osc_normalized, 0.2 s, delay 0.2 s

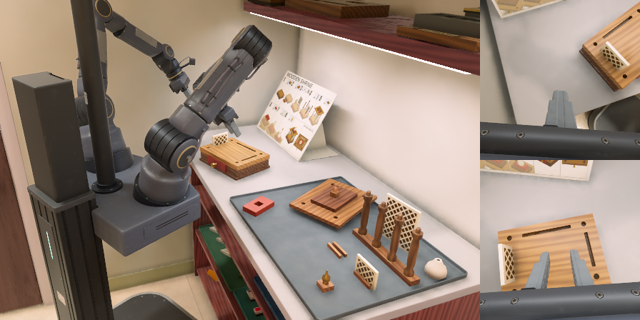R 482 -32 146, 51 -12 -85, -22 -97 0, 29. L 528 246 187, 36 -36 -86, -76 -65 -4, 0. Base. Camera -566 -1025 707, 67 61 -42, 68 -73 1

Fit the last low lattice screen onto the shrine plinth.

[-0.087, -0.297, -0.011, -0.002, -0.009, -0.168, 0.47, 0.000, 0.000, 0.000, 0.000, 0.000, 0.000, 1.00, 0.000, 0.000, 0.000]
